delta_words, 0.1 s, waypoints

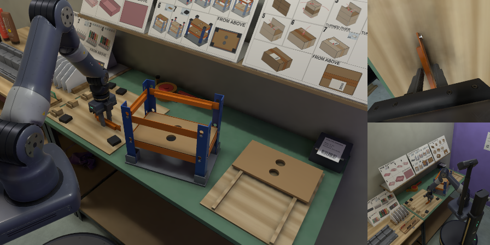R -326 792 1013, 0 100 0, 60 0 80, 26. Base. Camera 817, 1 62 79, 100 -2 0

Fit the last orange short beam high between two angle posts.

R down 1 tipaway 0 B500500500
